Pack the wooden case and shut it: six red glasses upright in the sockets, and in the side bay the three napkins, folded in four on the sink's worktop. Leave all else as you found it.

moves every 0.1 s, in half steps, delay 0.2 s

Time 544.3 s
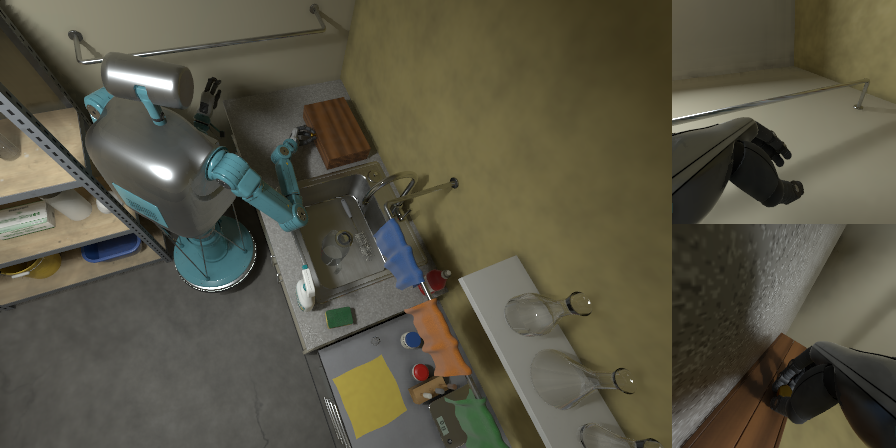C565 R523805489589526536462501593006t513535623i522554624m503557622e506792379 L421772513526511596497599490034t515478624i521429626m504429626e343812438

Rt500498500i500502500m500503501
Rt500494500i500508500m500508502
Rt501489500i499515500m500517502
Rt502485501i499519501m500520503
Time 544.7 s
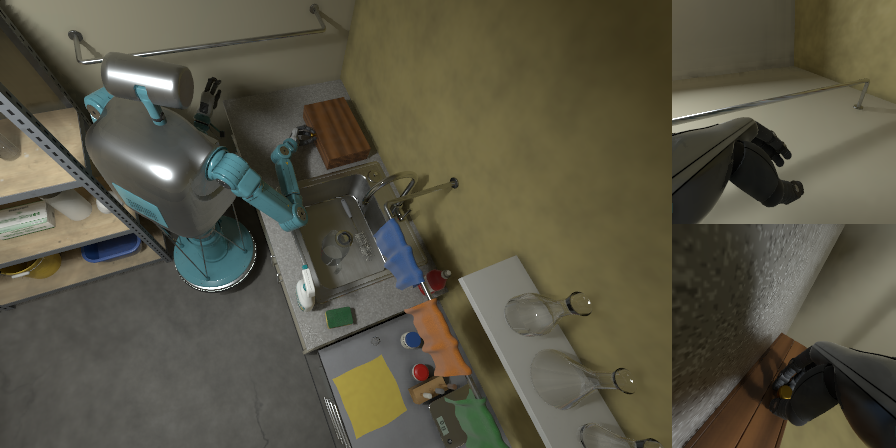C565 R523805489589527535463501593010t513532624i522557624m503558622e506792380 L421772513526511596496599490034t515478624i521429626m504429626e343812438

Rm501525503
Rm502522502
Rm502519502
Rm502514501
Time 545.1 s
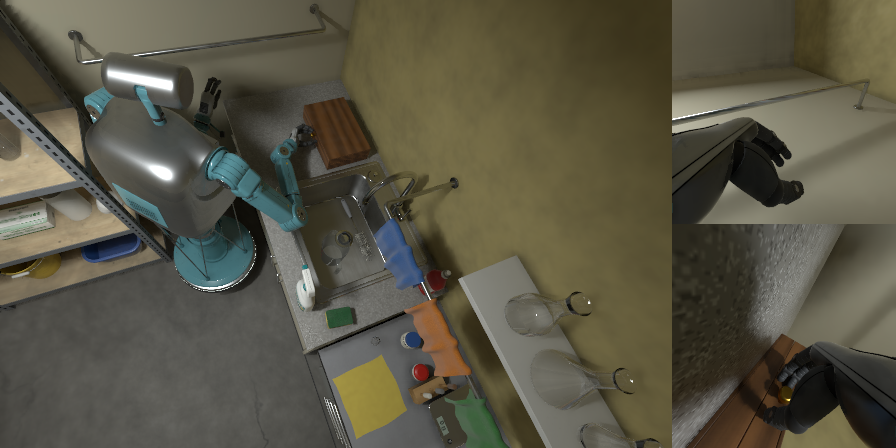C565 R522805488589528535463501593042t514518624i521575625m504576624e506792379 L421772513526511596497599490034t515478624i521429626m504429626e343812438

Rm501509502
Rm500505502
Rm499502502
R508500502m499500502
Rm499499502
Rm499498502
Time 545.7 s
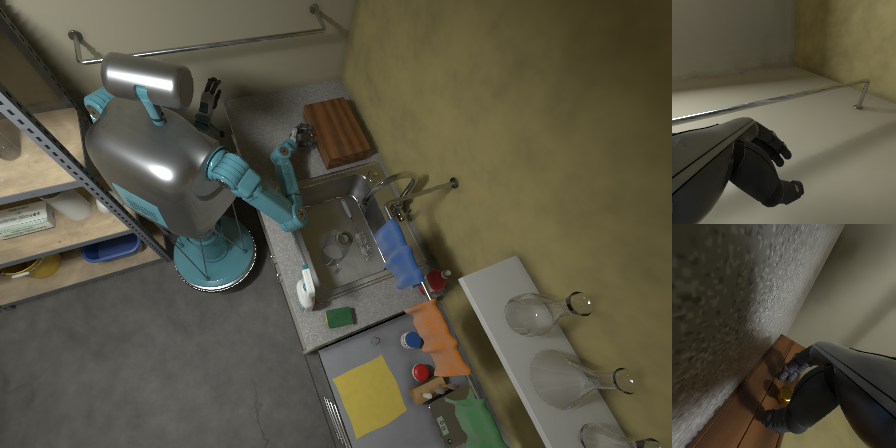C565 R522805488589528536462501593050t515516625i521577625m506586625e506792379 L421772513526511596497599490034t515478624i521429626m504429626e343812438

Rm498496502
R504498500m498495501
R501496497m498494501
R493494495501504497500m499493500
R482494492m499494499
R475494491m500497499
